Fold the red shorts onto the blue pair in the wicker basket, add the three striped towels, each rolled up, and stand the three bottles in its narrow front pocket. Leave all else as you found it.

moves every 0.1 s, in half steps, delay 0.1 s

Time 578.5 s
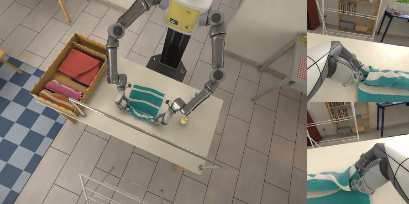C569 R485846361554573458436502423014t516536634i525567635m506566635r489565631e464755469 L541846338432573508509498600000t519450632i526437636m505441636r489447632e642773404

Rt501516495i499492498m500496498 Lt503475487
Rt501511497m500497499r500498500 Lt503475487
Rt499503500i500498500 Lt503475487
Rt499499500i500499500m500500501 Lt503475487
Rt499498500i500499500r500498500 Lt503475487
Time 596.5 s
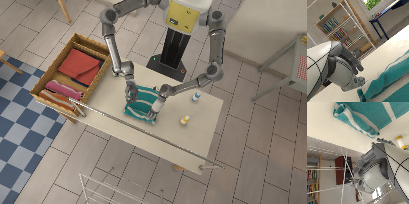C569 R489797356472496404571567477014t516536634i524566635m506566635r489566631e454734475 L531832344481592466544539581014t516464634i525434635m506434635r489434631e628752399

R503546496518560391500e517540480
R506548499515560393500e516540484
R508548499512558399500e519538482
R510548501510558404500e518540484
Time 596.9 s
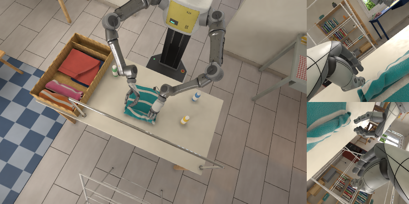C569 R489810355448543426583504444014t516536634i524566635m506566635r489566631e458741472 L531832344481592466544539581014t516464634i525434635m506434635r489434631e628752399

R508546503509556410500e516538488
R509546505506554416500e518536484
R510540503505552424500e518530486
R509536505504548432500e518526486
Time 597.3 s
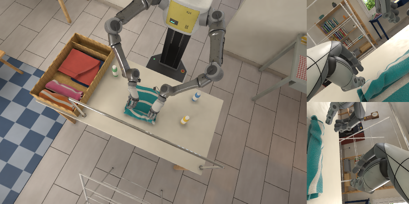C569 R491822356463578450540465415014t516536634i524566635m506566635r489566631e461747470 L531832344481592466544539581014t516464634i525434635m506434635r489434631e628752399

R507532505502544442500e516526490
R507528505501540450500e516526490
R503524505500534458500e513522492
R503516505501528468500e514516490
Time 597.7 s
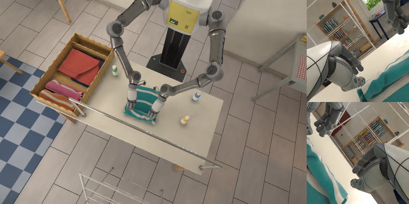C569 R493829357484590460497459409014t516536634i524566635m506566635r489566631e463751469 L531832344481592466544539581014t516464634i525434635m506434635r489434631e628752399

R503514505501522476500e511514493
R501508504500514484500e509512493
R501504504499508492500e507508497
hold
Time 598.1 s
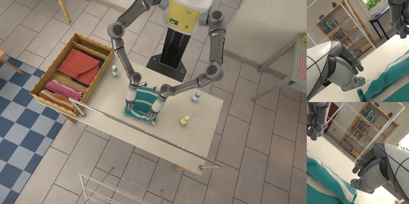C569 R493832358492592462480461410014t516536634i524566635m506566635r489566631e463753468 L531832344481592466544539581014t516464634i525434635m506434635r489434631e628752399

hold
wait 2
R500496500
R498496500
hold
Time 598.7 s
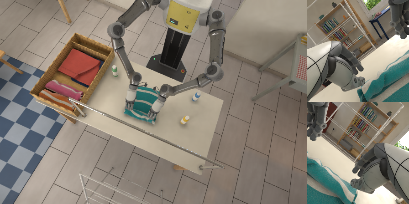C569 R493832358492592462480461410014t516536634i524566635m506566635r489566631e464753468 L531832344481592466544539581014t516464634i525434635m506434635r489434631e628752399

R500496502
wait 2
Li500499500
Lt501492499i501489502m500493503r500498500
Lt506468493i504451497m501464506r499486504
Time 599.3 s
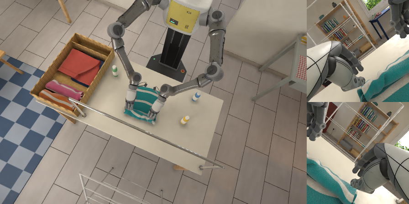C569 R493831358492592462480461410014t516536634i524566635m506566635r489566631e464753468 L531832344481592466544539581015t516463634i525431636m506433636r489433631e628752399

Lt511446480i504428482m500431497r497453501
Lt511446472i502436475m498419478r494426484
Lt509462474i500459473m498441471r494434474
Lt504484487i500482484m498474481r496462477
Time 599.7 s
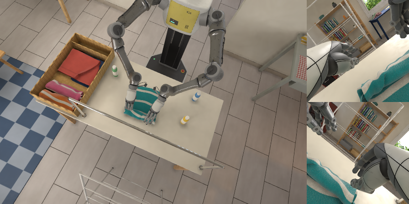C569 R493831358492592462480461410014t516536634i524566635m506566635r489566631e464753468 L531832344481592466544539581038t528404609i529354614m505346622r483361621e628752399

Lt501495495i500492491m499490491r498487490
Lt501496496m500495494r499493493
Ri501501500
Rt501507500i501512502m500508503r500502501 Lm500497496
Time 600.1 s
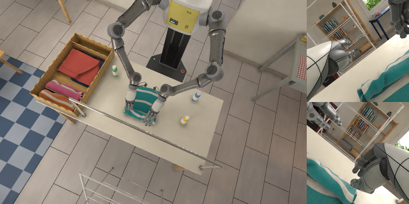C569 R493831358492592462480461410014t516536634i525566635m506566635r489566631e464753468 L531832344481592466544539581039t530397603i529346605m505337613r481345607e628752399

Rt505530494i504548497m501530506r500514504 Lm500497496
Rt511554480i504572482m500563500r497548501 Lr500499499
Rt512558469i502569470m498583477r494574484 Lm500498498
Rt509541471i500538477r493566474
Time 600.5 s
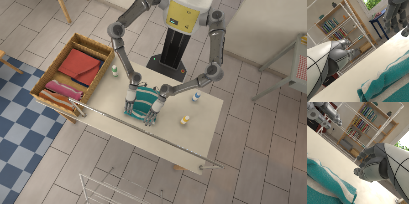C569 R493831358492592462480461410033t526585618i529637621m506630636r486615633e464753468 L531832344481592466544539581039t530396601i529346605m505336613r481343605e628752399

Rt504518484i500514488r496538477 Lm500497496
Rt502506493i500506493m500511490 Lm500498497
Rm500507493r499507493 Lm500498497
Rt500502499 Lm500498498 B501500500
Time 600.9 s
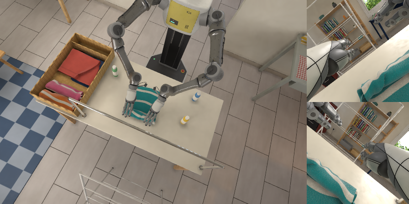C569 R493831358492592462480461410039t530604601i529654606m505663613r481653609e464753468 L531832344481592466544539581039t530396601i529346605m505336613r481343605e628752399

Lm500497497 B508500500
B518500501
L498502498m500498497 B527500501
B531500501
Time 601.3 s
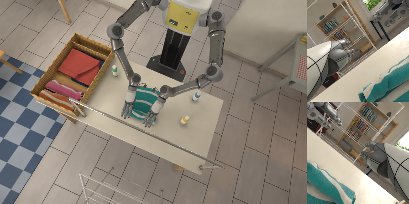C569 R491831351491592462480461410039t530605601i529655605m505665610r481656606e461753461 L529831337481592466544539581039t530396601i529346605m505334611r481343605e625752392

B530500501
Lm500498498 B522500501
B511500500
Lm500498497
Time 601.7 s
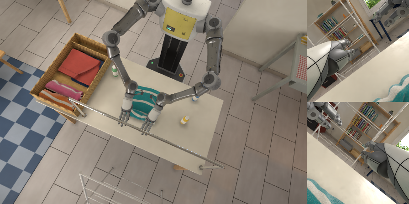C569 R487832341492592462480461410039t530605601i529655605m505665610r481656606e457753452 L525832327482592466544538581040t530396601i529346605m505334610r481343605e623752383

Lm500499498
Lm500501500
Lm500501501
hold
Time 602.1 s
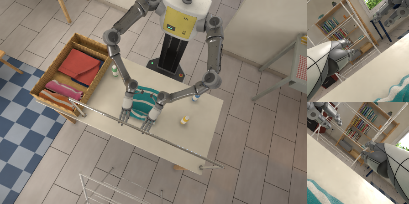C569 R488831342492592462480461410039t530605601i529655605m505665610r481656606e458753452 L525831328482592466544539581040t530396601i529346605m505334609r481343605e622752384

hold
hold
R503514505 L501514504
R504536503 L499536504
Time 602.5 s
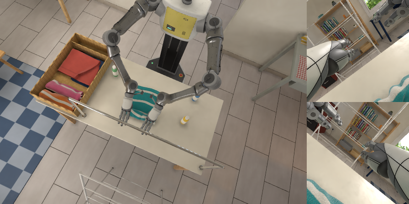C569 R488833342492592462480461410039t530605601i529655605m505665610r481656606e458754452 L525833328482592466544539581040t530396601i529346605m505334610r481343605e622753384

R506556501 L497556504
R506566501e527558496 L495564503e479556517
R506566503e531558496 L497566506e475556517
R506560503e531556498 L499560506e479554519
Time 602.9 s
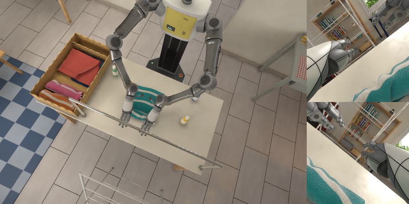C569 R489847342492592462481461410039t530605601i529655605m505665610r481656606e462765452 L524847329482592466544538581040t530396601i529346605m505334610r481343605e619764387

R505554505 L501554504e481552520
R503546505 L499548504e483548522
R502542502 L499542504e481542520
R500538502 L502538502e485538520
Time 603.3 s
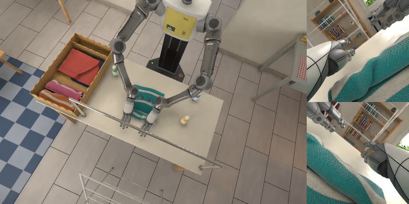C569 R489858342492592462481461410039t530605601i529655605m505665610r481656606e467775452 L524858329482592466544539581040t530396601i529346605m505334610r481343605e615774390

R502530502 L502530502e486532516
R501520504 L503522505e488524512
R504510513 L504508513
R507498521 L507496521
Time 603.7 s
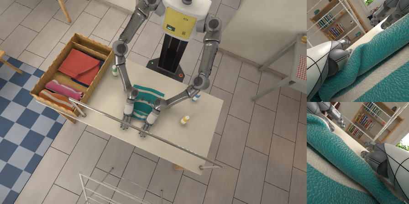C569 R489864343492592462481461410039t531605601i529655605m505665610r481656606e469779453 L524864330482592466544539581040t530396601i529346605m505334610r481343605e615778392

R510492528 L510492528
R514490532 L512492532
R512492532 L514492532t500500499
R512492532 L512492532e511494495
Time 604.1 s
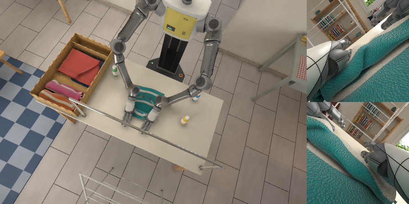C569 R492862349492592462480461410039t531605601i529655605m505665610r481656606e465778456 L527862336481592466544539581039t530395601i529346605m505334610r481343605e619777391

R512492530 L512492530e509492495
R512492530 L512492530t500500501e510494497
R512492532 L512492530e510498497
R512492532 L512494530e510500499
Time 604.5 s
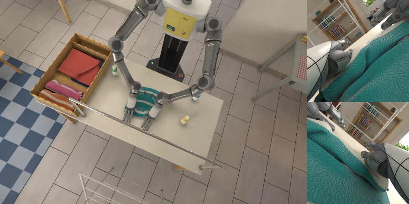C569 R494861356492592462480461410039t531605601i529655605m505665610r481656606e461776459 L529861343481592466544539581040t530396601i529346605m505334610r481343605e623775390

R512494530 L512494532e510498499
R510494530 L512492530e508500499
R508496525 L509494523e506500499
R508496517 L508496517e502498498
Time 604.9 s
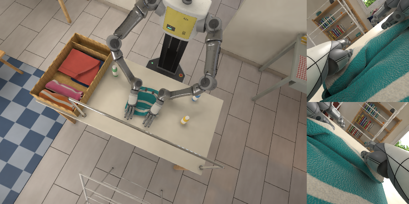C569 R496860362492592462480461410039t531605601i529655605m505665610r481656606e458775461 L532860349481592466544539581039t530395601i529346605m505334610r481343605e626774390

R505496509 L505498511
hold
hold
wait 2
R500490500 L498490498
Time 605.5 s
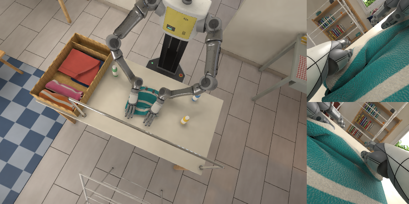C569 R497860363492592462480461410039t531605601i529655605m505665610r481656606e457775461 L532860350482592466544539581039t530395601i529346605m505334610r481343605e626774389

R499482496 L497482495
R499472494e497478492 L499470496
R498462498e496472487 L500460498498500502500
R501454504e489470494 L504454503
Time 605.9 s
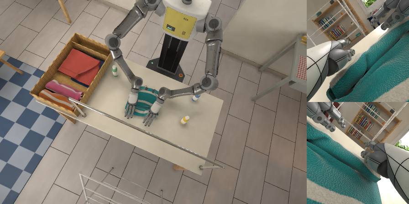C569 R496854362492592462480461410039t531605601i529655605m505665610r481656606e456771460 L531854348481592465544540581039t530395601i529346605m505334610r481343605e627770388

R505450511e486470500 L504452513
R509450523e483468504 L507450523
R512450532e483468504 L511452534502500498500
R513460538506500499500e483468504 L517460539507496497500
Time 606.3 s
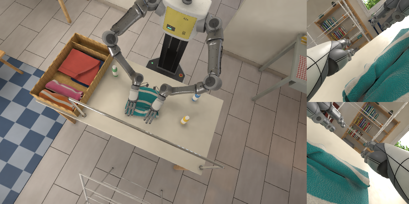C569 R498843366492592461480461410039t531605601i529655605m505665610r481656606e451763461 L533843353481592466544539581039t530395601i529346605m505334610r481343605e631763386

R514468540510500497500e486466502 L516466541509494495500
R514470544512500498500 L518470543511492495500
R511472548512500498500 L521472550511492493500e505474495
R513474552512500498500 L524474556511492493500e505474495
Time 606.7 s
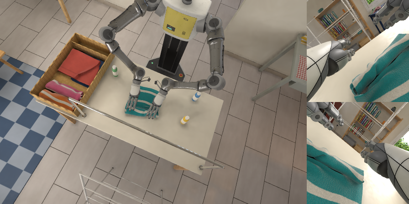C569 R501837376494595469479468407039t531605601i529655605m505665610r481656606e447756463 L537837363486595472540532586039t530395601i529346605m505334610r481343605e633757384

R512476556514500498500 L526476560513492494500e505482497
R513480563514500498500 L527480564513492494500e504490499
R513482566512500498500 L531484569511492493500e504492499
R512486570512500498500 L536488574511492493500e502498500
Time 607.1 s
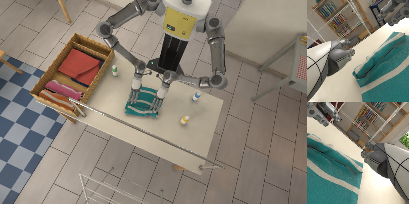C569 R503833389495597478479477405039t531605601i529655605m505665610r481656606e444749467 L544832377490597479536523590039t530395601i529346605m505334610r481343605e635754384

R512490572512500498500 L536490576511492493500e502502500
R509494562510500499500 L531494565511492493500e502506500
R510498546508500499500 L523498548509494495500e498506502
R505500525506500499500 L512502526
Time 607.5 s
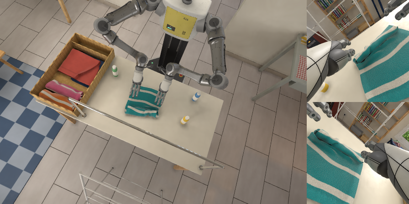C569 R505831403497599484478484404039t531605601i529655605m505665610r481656606e441747470 L550831391494599486531515594039t530395601i529346605m505334610r481343605e636755384

hold
L502500502
hold
hold
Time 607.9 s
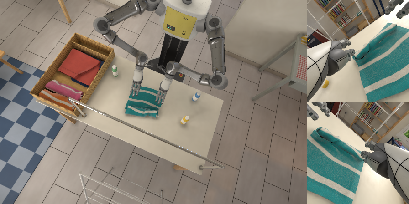C569 R506831404497599486478486403039t531605601i529655605m505665610r481656606e441747471 L551831392495599486531514594039t530395601i529346605m505334610r481343605e636756384

Lt497510510i500505506m500503503r500501501
R502498502 Lt491540529i499514515m501513512r501507507
Lt484577535i497530524m501534521r504517515
Lt482597522i497531522m501541520r506527519
Lt488573506i498521512m501535511r506532518
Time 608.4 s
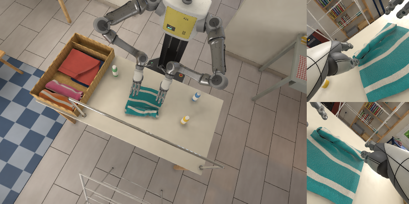C569 R506831404497599486478486403039t531605601i529655605m505665610r481656606e441747471 L551831392495599486531514594070t519449635i527367625m506359628r484356616e636756384

Li499515507m501520505
Lt498518496m500509502r502515505
hold
Li500502501m500501500
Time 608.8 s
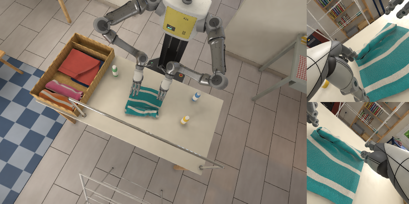C569 R506831404497599486478486403039t531605601i529655605m505665610r481656606e441747471 L551831392495599486531514594104t509507634i525388635m506387636r489385631e636756384

Rt497490510i500495506m500498502
Rt491460529i499484516m501486512r502494506
Rt484423535i497468525m501470519r504482515 Li500499500
Rt482402522i497467522m501456521r506474519
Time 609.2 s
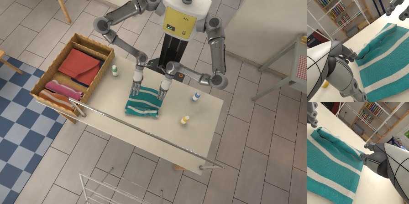C569 R506831404497599486478486403052t525582621i528644616m505656618r482652609e441747471 L551831392495599486531514594104t509510633i525388635m506387636r489387631e636756384

Ri498478512m501463512r506470517
Rt494459496i499487505m501478505
Rt498483496i499494502r502484506
hold
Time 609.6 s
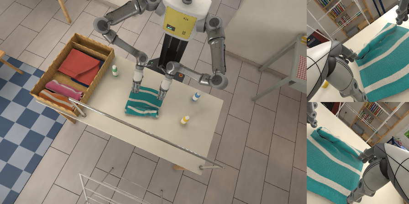C569 R506831404497599486478486403102t510496634i525614634m507613635r489620630e441747471 L551831392495599486531514594104t509510633i525389635m506387636r489387631e636756384

Rt500501499i500494501m500498500r500494501 Lt501496501i500501500m500502500r500503500
R499504504502500500500t501507500i500491501m500495500r500493500 L502504502500502498500t501493501i500504500m500505500r500506500
R499508506t502510501i500489501m500492500r500491500 L502508502502502498500t502490501i500506500m500509500r500509500
R497510508502500500500t502510500i500489500m500490500r500490500 L500510502504502501500t502490500i500506499m500510500r500510500
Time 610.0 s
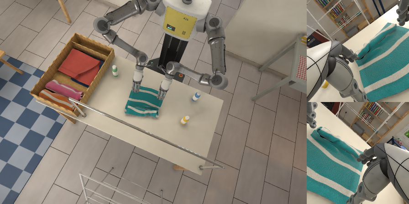C569 R505832404497599487478487403094t510497633i525605635m507609635r489609631e441747471 L551832392496599487532514594096t510505634i525395637m506391636r489391631e636756384

R497510508502500498500t502510500i500489500m500489500r500490500 L500510502502502500500t502490500m500511500r500511500
R497510508502500498500t502510500i500489500m500489500r500490500 L502510502502502498500t502491500i500505499m500511500r500511500
R499510506502500500500t502510500i500490500m500489500r500490500 L501510504502504498500t502490500i500507500m500511500r500511500
R499510506504500501500t502511500i500490500m500489500r500489500 L502510502502504498500t502490500i500510500m500510500r500510500
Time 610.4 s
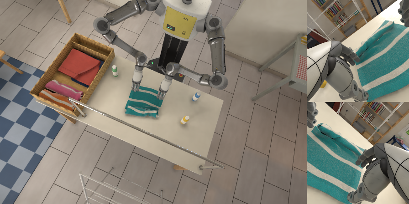C569 R504835405498599489478488403068t512509634i525591635m507595635r489596631e440748472 L551835392496599489534511593073t512492634i525402636m506405636r489405631e636757384

R499510506t502511500i500489500m500489500r500489500 L502512502502502498500t502490500i500511500m500510500r500510500
R499508504502500498500t502510500i500489500m500489500r500489500 L502510502504502501500t502491500i500510500m500511500r500511500
R499510504502500498500t501508500i500495500m500489500r500489500 L502510502504504501500t501491500i500510500m500511500r500511500
R499510504504500501500t500501500i500496500m500495500r500495500 L502510500t501493500i500510500m500505500r500504500e498494498
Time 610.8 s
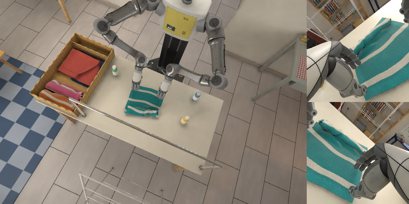C569 R504837406498600491478491403041t514522634i525577635m507581635r489582631e440750472 L551837392497600492536509593047t514480634i525415636m506418636r489419631e637758385

R499510504t500501500m500496500r500496500 L502510502502502498500t500498500i500506500m500504500r500503500e494498499
R500510502502500500500t500498500i500499500m500499500 L500508502502502498500t500501500i500502500m500501500
R500510502502500498500t500506499i500497499m500498499 L500510502502502498500t500495499i500504499m500504499
R502508502t500500501i501500500m500499500e505498493 L502510500t500499500i500502500m500501500
